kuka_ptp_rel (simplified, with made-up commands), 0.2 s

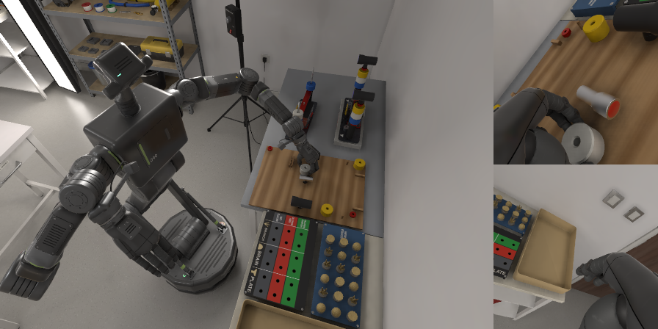R joints 98 64 -48 115 -95 109 -134, 381 -306 450, 0 0 -100, 100 0 0, 96, tips 15 -12 123, 21 106 124, 4 106 125, -13 107 122, -28 104 102. L joints 41 67 -57 90 63 -41 15, 494 405 32, 0 0 -100, -99 17 0, 38, tips 15 -18 124, 24 -72 125, 6 -71 125, -9 -40 58, -21 -40 53. Torso joints 382. Base. Camera 743 -402 1126, -36 50 -79, 84 54 -5

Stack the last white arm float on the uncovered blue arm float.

L: PTP_REL {A1 0.38, A2 0.37, A3 0.26, A4 0.68, A5 0.18, A6 -0.73, A7 0.20}
L: GRIP(24.0)
